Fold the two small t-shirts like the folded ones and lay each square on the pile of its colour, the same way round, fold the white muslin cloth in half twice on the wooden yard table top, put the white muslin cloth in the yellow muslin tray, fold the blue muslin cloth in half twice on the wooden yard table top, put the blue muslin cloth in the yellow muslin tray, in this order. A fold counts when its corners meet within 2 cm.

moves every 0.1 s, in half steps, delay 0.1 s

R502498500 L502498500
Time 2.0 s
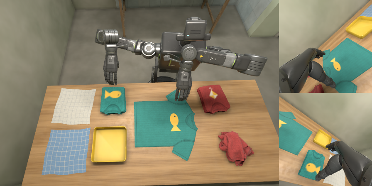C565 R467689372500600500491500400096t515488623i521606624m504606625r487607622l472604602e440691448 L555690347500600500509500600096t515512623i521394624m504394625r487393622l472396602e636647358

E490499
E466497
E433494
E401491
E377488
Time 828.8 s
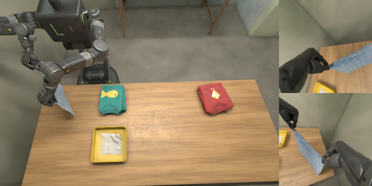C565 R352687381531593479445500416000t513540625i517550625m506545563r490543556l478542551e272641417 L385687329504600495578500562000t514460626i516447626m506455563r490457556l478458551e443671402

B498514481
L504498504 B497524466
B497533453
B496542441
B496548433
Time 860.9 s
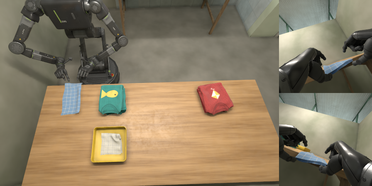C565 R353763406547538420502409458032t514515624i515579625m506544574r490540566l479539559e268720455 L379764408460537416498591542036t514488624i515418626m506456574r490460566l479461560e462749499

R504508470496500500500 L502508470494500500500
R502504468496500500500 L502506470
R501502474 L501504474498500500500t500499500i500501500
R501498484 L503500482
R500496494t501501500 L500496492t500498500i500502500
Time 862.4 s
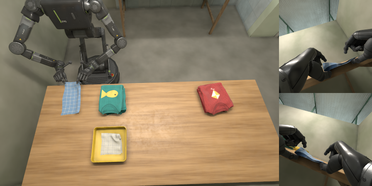C565 R353761398547534419502407462020t515522625i516572625m506544574r490540565l478539559e270719452 L379762399460534415498593538023t515479624i515427625m506457574r490460566l479461560e460749493

R500492500t500501500i500498500 L500490502t500496499i500504499
R500490502t500502500 L500490502t500499500i500500501
R500490502t500503500i500498500 L500490502t500498500i500502500
Rt501510498i501492498m500500498r500500499l501500499 L500492502t500492499i501508499m500500498r500500498l500500498
R500496500t500502500i500498500m499500500r500500501l501500500 L500494502t500499500i500502499m500500501r499500500l501500500
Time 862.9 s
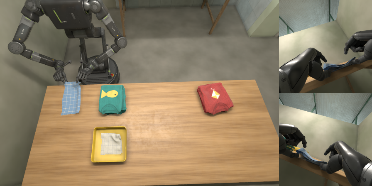C565 R353759398548534419502408462018t515524624i515571625m506544574r490540566l478539559e269718452 L379759400460534415498593538018t516476624i515429625m506457574r490460566l479461560e461748493

Rt500506499i500493499m500500498r500500499l500500499 Lt499502500i499499500m500500501r500500501
Rt499495501i499503501m500500501r500500501l500500501 Lt499504501i499496501r500500501l500500501
hold
hold
hold
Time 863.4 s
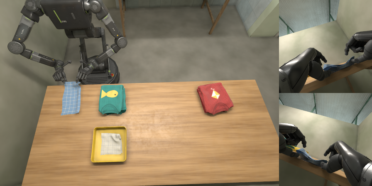C565 R353759398548534419502407462014t515526624i515568625m506543574r490540566l479539560e269718452 L379759400460534415498593538017t515476624i515431625m506457574r490460566l479461560e461748493

R502498502
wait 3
L500500502502500500500
R500500502502500500500 L500500500506500500500t500499500i500501500
R500500500 L502500498510500501500
R500498498504500500500t500501500 L502498498514500501500t500498500i500502500
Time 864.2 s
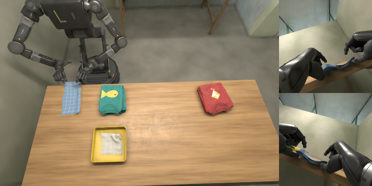C565 R354759398548534419502408462017t515525624i515569625m506544574r490540566l479539560e269718452 L379759400460535416498592539017t515476624i515431625m506457574r490460566l478461560e461748494

R500498498506500500500i500499500 L500500498516500501500t500495499i500504499m500500499
R500498498508500500500t500502500i500498500 L500500498518500501500t500497500i500502500m500499500
R502500498508500500500t500505499i500496499r500500499l500500499 L500500498520500501500t500497499i500503499m500500499
R500500496508500500500t500502500i500498500r500501500l501500500 L500500500520500501500t501492498i501508498m500500498r500500497l501500498
R500500496508500500500t500503499i500497499 L502502500520500501500t500501500i500501500m500500501r500500501l501500500
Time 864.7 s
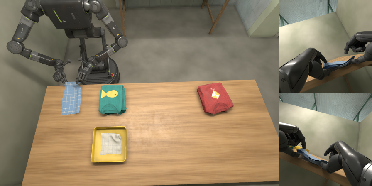C565 R354759397547539421502410457014t515527624i515567625m506544574r490540566l479539560e268717452 L379760399459547422498585553011t515471624i515434625m506456574r490460566l478461560e462748495

R500500496508500500500t501507498i501492498m500500497r500500498l500500498 L500500500518500501500t500495499i500504499m499500500r500500499l500500499
R500498498506500500500t500501500i500499500m500500501r500499500l499500500 L500500500514500499500t500490497i501510497m500500497r500499498l500499498
R500498498504500500500t500504499i500496499m500500499r500500498l500500499 L500500500510500499500t501483495i502516495m500500497r500500497l501500497
R500498498504500500500t499497501i499504501m500500502r500500501l500500501 L500500500508500500500i502513496m500500497r500500497l501499497
R500498498t500504499i500496499m500500499r500501500l501500500 L500498500506500500500t501490497m500500497r500500497
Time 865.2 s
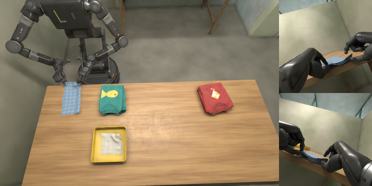C565 R354760397547544424502413451007t515531623i516563624m506543574r490540565l478539559e267716452 L379761399459558430498576565000t516460621i517445622m506457571r490459563l479460557e463747493

Rt500496501i500503501m500500501r500500501l500500501 Lm500500497l500500498
Ri500502501 Lt501492498i501507498m500500497r500500497l500500498
L500500502t501495499i501505499m500500497l500500498
Lt500498500i500502500m500500497r500499497l500499498
Lt500499500i500501500m500500497l500499498
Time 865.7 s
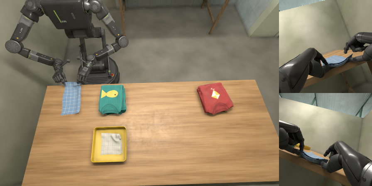C565 R354760396547545424502413450010t515529624i515565625m506543574r490540566l478539560e267715452 L379761399459560431498574567000t516460622i517445623m506456567r490460559l479460554e464747493

Lt500501501i500499501m500499499
Lm500499501r500499501l500500501
Lt500502501i500498501m500500503
Lm500501503r500500503l501501503
Lt500507501i499494501m500501509r500502508l501502507
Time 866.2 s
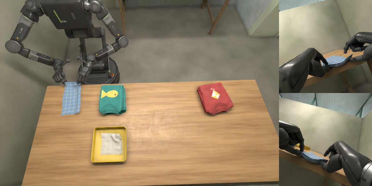C565 R354760396547545424502413450011t515528624i515565625m506543574r490540566l478539560e267715452 L379761399459560431497574567000t515462623i517443625m506456566r490458559l478459553e463747493

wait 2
Ll500500501
hold
Rt500501500 Lt500499500i500501500
R500500502502500500500t500502500i500498500 L502498500498500500500t500495499i500504499m500500499
R500502502504500500500t501507498i501493498m500500499r500500499l501500499 L502500502494500500500t500490497i501510497m500500497r500499498l500499498
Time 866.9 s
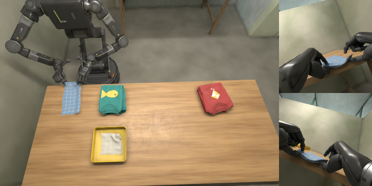C565 R354760396547545424502413450011t515528624i515565625m506543574r490540566l478539560e267715452 L379761399459560431497574567006t515468624i516438626m506457574r490460566l479461560e463747493

R500502504504500500500t500502500i500497500m500500501r500500501l501500500 L500502502490500499500t501484495i502515495r500500497l501500497
R502502504504500500500t500502501i500497501 L498502502490500501500t500504501i500497501m500500499r500500499l500500499
R502504504504500500500m500500501r500500501e502494494 L500502502490500501500t500506502i499495502m500500502r500500502l500500502
R500504504504500500500t499503500i500495500e502494494 L502502502490500499500t500497499i500503499m500500501r500500501l500500501
R500502504506500500500t500505500i501493500e498496498 L502500502490500499500t501486495i502513495m500500497r500500498l500499498
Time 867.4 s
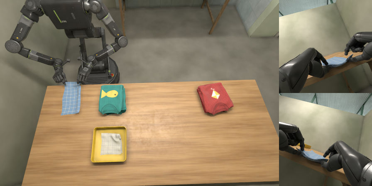C565 R354761397547548426502415447005t515532624i516560626m506543575r490540566l479539560e267715452 L379762399459555427497579561000t515464624i516442625m506457573r491460565l479461558e462749495

R500504504506500502500t500505500i501494500 L500500502490500499500t502482493i503517493
Rt500504500i501494499 Lm500500497r500500497
Rt500505500i501494499 L500500502t501486495m500500497r500500497l501499498
Rt500505500i501495499 Lm500500497l501499498
Rt500506500i501494499 Lm500500497r500500497l500500498
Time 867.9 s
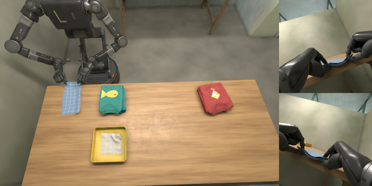C565 R354762397547550427503417444000t515537625i517553626m506543575r490540566l479539560e267714452 L379762399459550424498583556000t516460623i517446623m507456569r491460562l479460556e461750496

Rt500508499 Lt501485494m500500497r499500497l500500498
Rt500509497i501492497m500500499r500500499 Lm500500497l500500498
Rt501516494i502484494m500500497r500500497l500500498 Lm500500497r500499498l500499498
Rt502522490i504476490 Lm500499498l500499498
Rt502523490m500500497r500500497l501500497 Lr500499499
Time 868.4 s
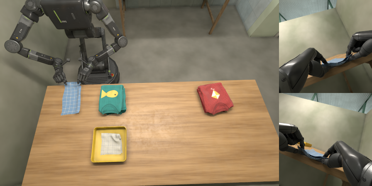C565 R354762397547550427503417444000t515539625i517554626m506543574r490540565l479539559e267714452 L379762399459550424498583556000t516460623i516446624m507456564r490460558l479459553e461750496

Rm500500497r500500497 Lm500499499r499499499
Rm500500497r500500497l501500497
Ri504478490m500500497r500500497 Lr500499499l500500499
Rt502524491i504479491m500500497r500500497l500500498 L500496500r500498499
R500492502t502518494i503484494m500500497r500500497l500500498 L500490502
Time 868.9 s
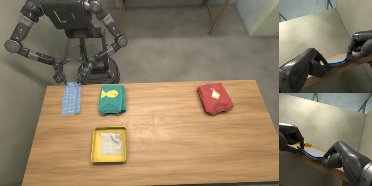C565 R354762397547550427503417444000t515538625i516552626m506543569r491540561l480539555e267714452 L379762399459550424498583556000t516460623i516446624m507455563r490458557l478458551e461750496

R500486502502500500500t501514495i502488495m500500497l500500498 L500484502
R500480502m500500497r499501498l500501498 L500482502
R500480504502500500500t500516495 L500482500502500500500
R498480504t501518495i502487495m500501498 L500480500504500500500
R498478504504500500500r500501499l500501499 L500476502504500500500
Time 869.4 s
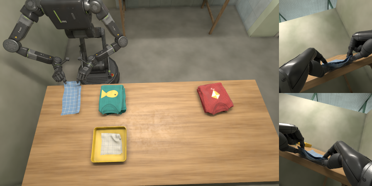C565 R354759398547551428503418443000t515536626i517551625m507544564r490540557l479540552e265713452 L379759399459551424498582557000t516460623i516446624m507455563r490457556l478458551e462749496

R500476506506500500500i502486495m500501499 L502476504506500500500
R500474506508500500500t501519494r500502499l500501499 L502474504508500500500
R500474508512500501500i501485494 L500474506512500501500
R501474512518500501500t501519494e486470497 L499474510516500501500
R499472514522500501500t501519494e484462497 L499472514522500501500
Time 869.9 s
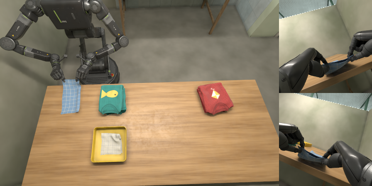C565 R353754399547556432503422438000t515538626i517552626m506545563r490542556l478541551e262708452 L379753400459556428497578562000t516460623i516446624m507455563r490457556l478458551e464747494

R499472516526500501500t502519494i503482493 L501472516526500501500
R499472518530500502500 L499472518530500502500
R499472518532500502500t501520493 L499472520532500502500i503514494
R501470518530500502500i500481492 L499472520530500502500
R501472518528500502500t500522492i500480491e490456497 L499474518528500500500
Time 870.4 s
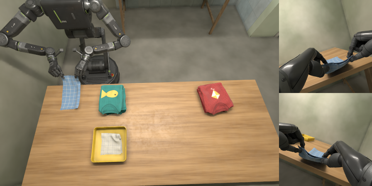C565 R353747404546572447503439420000t516538626i520552626m506545563r490542556l478542551e257699453 L379747405458571443496561579000t516460623i517446624m507455563r490457556l478458551e469740486

R499474518526500501500e494454496 L499474518528500500500
R499476516526500501500t501522492i501479491 L499476518526500501500e506470464
R499478516524500501500t502522492 L499478516524500501500e506474468
R499480514522500501500t502523491i503477490 L499478514522500501500
R499482514520500501500t502524491 L499482514520500501500i501514494
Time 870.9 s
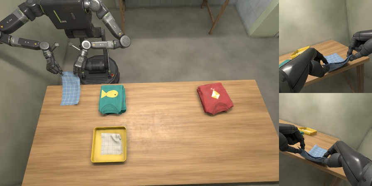C565 R353741409545582466504460408000t515539626i517553626m506545563r490542556l478542551e255687452 L379741410458582462496541591000t517460623i519446624m507455563r490457556l478458551e470733478

R499482512518500501500i503476490 L499482512518502501500
R501486512516500501500 L499486512516502501500
R501488512514500501500t502525490 L501486510514500501500
R499488510512500503500t503526490i504476489 L501488510512500501500
R500488508510500503500 L499488510512500501500
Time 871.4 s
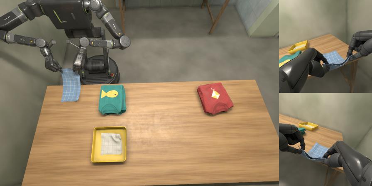C565 R353738413545587479504475403000t515539626i517552626m506545563r490542556l478542551e254681452 L379738413457587475496525597000t516460623i519446624m507455563r490457556l478458551e470730473

R500492508510500501500 L499492510510500501500
R500492508508500500500 L500492506508500500500
L500494504t501485494
R502496502502500500500
hold
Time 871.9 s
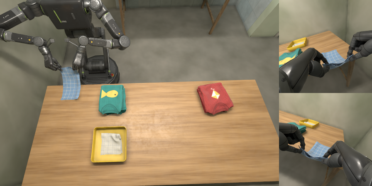C565 R352736414544589486504482402000t514539626i516553626m506545563r490542556l478542551e254677453 L379736415457588482496517598000t516460623i519446624m507455563r490457556l478458551e469728470

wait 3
Li500515494
hold
hold
Lt502484494
hold
hold
Lt502483494
Li503516493
R500498504 L500498504
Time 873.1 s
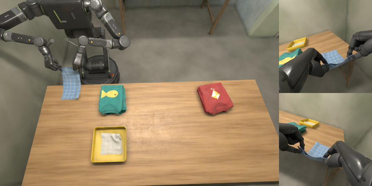C565 R353736414544589486504483402000t514539626i516553626m506545563r490542556l478542551e254677452 L379736415457588482496517598000t515460623i516446624m507455563r490457556l478458551e469728470

R500496508 L500496508
R497494512 L499494512502500500500
R497492518502500500500 L499492518
R499492520 L497492520502500500500
R499494516502500500500 L497494516
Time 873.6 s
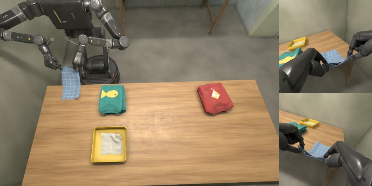C565 R352735417544589487504484401000t514539626i516553626m506545563r490542556l478542551e254677453 L378735418457589483496516599000t515460623i516446624m507455563r490457556l478458551e469728470

R499496512 L499496510
R500496506
Re504492498
L500498502
hold
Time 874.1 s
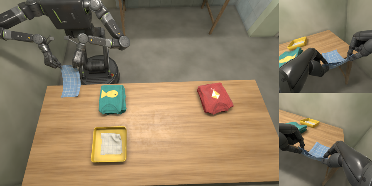C565 R352735419544589488504484401000t514539626i516553626m506545563r490542556l478542551e253676454 L378735420457589484496516599000t515460623i517446625m507455563r490457556l478458551e469729470

hold
Lt502483493
hold
hold
L502498502
hold
hold
L500498502
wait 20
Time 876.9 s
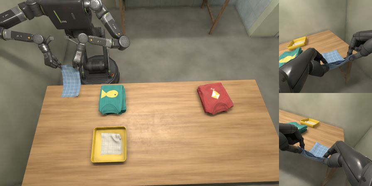C565 R352735419544589488504484401000t514539626i516553626m506545563r490542556l478542551e253676453 L378735420457589484496516599000t515460623i516446625m507455563r490457556l478458551e469729470

hold
hold
hold
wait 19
R500498494502500500500 L500498496502500500500
R501498488504500500500 L501498488504500500500
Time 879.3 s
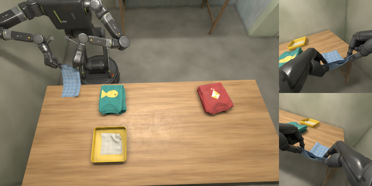C565 R352735419544589488504485401000t514539626i516553626m506545563r490542556l478542551e253676453 L378735420457589484496516599000t515460623i517446625m507455563r490457556l478458551e469729470

R501498484506500500500 L501498484506500500500
R501498484506500500500 L501498482506500500500
R499498484506500500500 L501498482506500500500
R501498484506500500500 L501498482506500500500e499488488
R499500482506502500500 L499498482508500500500
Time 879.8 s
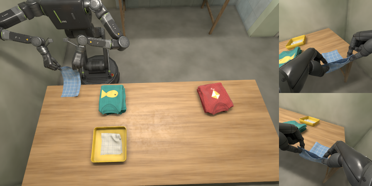C565 R352735414544589493504490401000t514539626i516553626m506545563r490542556l478542551e254674453 L378735415457589489496510599000t515460623i517446625m507455563r490457556l478458551e467727468

R501500480508502500500 L499498480508500500500
R499500478508500500500 L501500476508502500500
R499500476508500500500 L501500474508502500500
R499502476510500501500 L501500474510500501500
R501500476512500501500e515482491 L499500474510500501500
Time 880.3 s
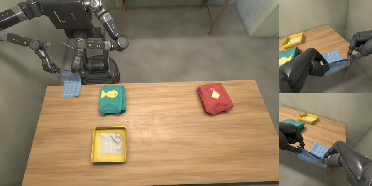C565 R352736408544590499503497400000t514539626i516553626m506545563r490542556l478542551e255672452 L378735409456590496497503600000t515460623i517446625m507455563r490457556l478458551e466725464

R499502474512502501500e519478489 L499502474512500501500
R500504472512502501500 L500502472512500501500
R500506472512502501500 L502506470512500501500
R500508472514500501500 L500510470514502501500
R500512472514500501500 L500514470514502501500
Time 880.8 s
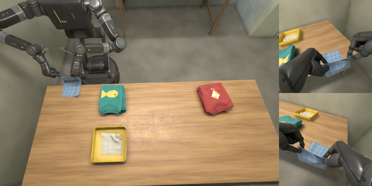C565 R352738401544590509502509400000t514539626i516553626m506545563r490542556l478542551e259668449 L378737401456590507497491600000t515460623i517446624m507455563r490457556l478458551e462723460

R500516472514502501500 L500516470514500501500
R500520472516502501500 L500518470514500501500
R500520472516502501500 L502518470514500501500
R499520474514500501500 L500520472514500501500
R499520476512500501500 L499518474514500501500
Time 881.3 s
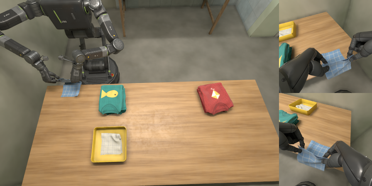C565 R351743393543587522501523403000t514539626i516553626m506545563r490542556l478542551e265668445 L378742393455587520498477597000t515460623i517446624m507455563r490457556l478458551e457721456

R499518476512502501500 L499518476512502501500
R499518478512502501500 L501518476512502499500
R501518480512500501500e523514485 L501520478512500499500
R501518480510500501500e521514487 L501518480510500501500
R501518482508500500500e521516487 L501516482508500500500
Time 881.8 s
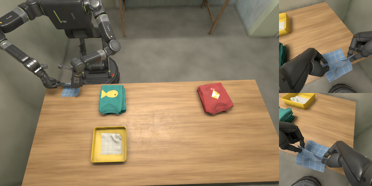C565 R351748387543584532501534406000t514539626i516553626m506545563r490542556l478542551e270672441 L377748387456584531499465594000t515460623i517446624m507455563r490457556l478458551e451720452

R501516484508502500500 L503516484508500500500
R501514484508500500500 L501514486506500500500
R501514486506500500500 L501514486506500500500
R501512488506500500500 L501512486506498500500
R503510488504500500500 L501510486504498500500
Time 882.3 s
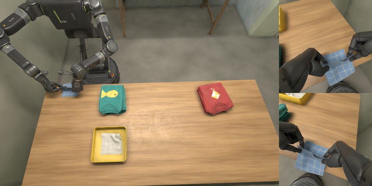C565 R351753383543582537501541409000t514539626i516553626m506545563r490542556l478542551e275676439 L377752382456582537500459591000t515460623i517446624m507455563r490457556l478458551e447719450

R501512490504500500500 L503510488504500500500
R501512490504500500500 L503510490
R501508490504500500500 L500510492504500500500
R500508492 L500508492
R500504496 L502504496502500498500
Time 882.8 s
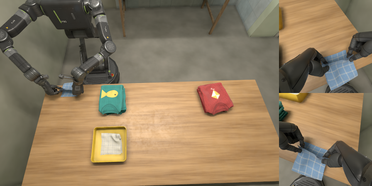C565 R351756380543580541501545411000t514539626i516553626m506545563r490542556l478542551e278680437 L377756379455580540500455589000t515460623i517446624m507455563r490457556l478458551e443718448

R502500500500500500500
hold
L500498502
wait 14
R500500500502500500500 L500498500
R500502496 L500500498502500500500
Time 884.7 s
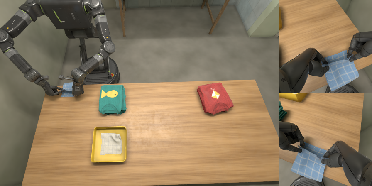C565 R351757379543580541501545411000t514539626i516552626m506545563r490542556l478542551e279681437 L378756379456580540499455589000t515460623i517446624m507455563r490457556l478458551e442717447

R500504494504500500500 L500502494504500500500
R500506492504500500500 L500504492504500500500
R499508490504500500500 L501506490504500500500
R501508488504500500500 L501506490506500500500
R501508490504500500500 L500504492
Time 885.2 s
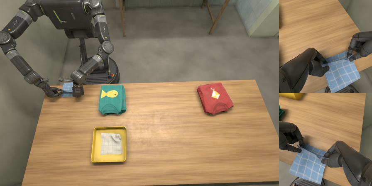C565 R351759377543579544501548412000t514539626i516552626m506545563r490542556l478542551e282684436 L378758377456579543499452588000t515460623i517446624m507455563r490457556l478458551e439716446

R500506492504500500500 L502504492504500500500
R500504494504500500500 L500502494
R500502496 L500502496502500500500
hold
R500498500
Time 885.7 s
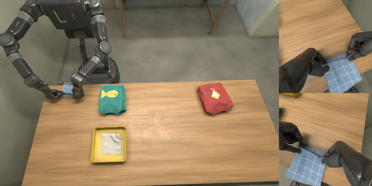C565 R351761374543577547501551414000t514539626i516552626m506545563r490542556l478542551e285687434 L377759374456577546500449586000t515460623i517446624m507455563r490457556l478458551e435714444

hold
hold
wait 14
R500498500 L502496500
R500498498
R500498496 L500498498
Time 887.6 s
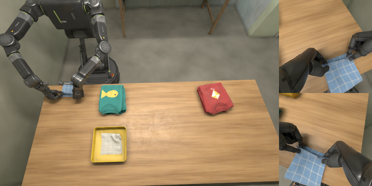C565 R351761374543577547501551414000t514539626i516552626m506545563r490542556l478542551e286687434 L378759374456577546500449586000t515460623i517446624m507455563r490457556l478458551e435714444

R500496496 L500498498
hold
hold
R502498502
L502498502
hold
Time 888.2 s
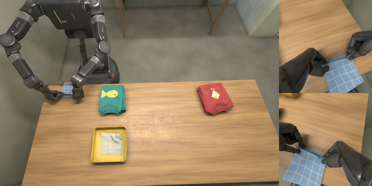C565 R351761373543577547501551414000t514539626i516552626m506545563r490542556l478542551e287687434 L377759373456577546500449586000t515460623i517446624m507455563r490457556l478458551e434714444

Rt503523491i504479491m500500501r500500501l500500501 Lt502485494i503515494
R500496504t502515495i502487495m500499505r500499504 L500496504t502486495i502514495
Rt501502498i500500499m500500506r500498508l501498505 L500494506t501488495i501512495m500500501r500500501l500500501
R500494506t501498499i499504500m500498508r500499505l501498507 L502494506t500494498i500506498m500501505r500502504l501501503
R500492506i500503499m500500507 L502494506t500505500i499495500m499501509r500502508l501502507
R500492506t501495499i499506499r500500502l500499504 L502494508t500505501i499494501m499501509r500502508l500502505
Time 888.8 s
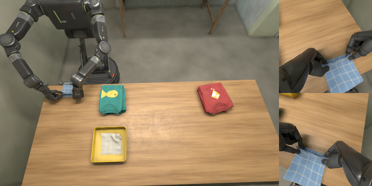C565 R351760373543577547501551414000t514539625i516555626m507544569r490541563l479540556e286687434 L378759374456577546500449586000t515460624i516446625m507455564r490457557l478459552e435714444

R502492508m500500502l500500502 L500494508t500509501i498491501
R502494508t500495500i499505500m500500501r500500502 L500494506t500505501i499495501m500500503r500501503l500500502
R500494506t500495500i499505500r500500502 L502494504t500506500i499494500
Rt500495500i499505500 L502494504r500500501
Rt500496500 Li500497500l501500501
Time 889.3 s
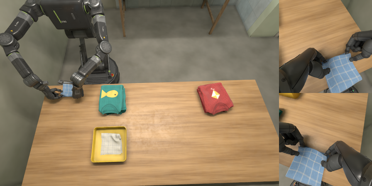C565 R351759374543577547501551414005t515532624i515561625m507544574r490541565l479539560e285686435 L378758375456577546500449586007t515469624i515438626m506456574r490460566l478461558e436714444

hold
hold
Ll500500501
hold
R502496504
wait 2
Rt500499500i500501500
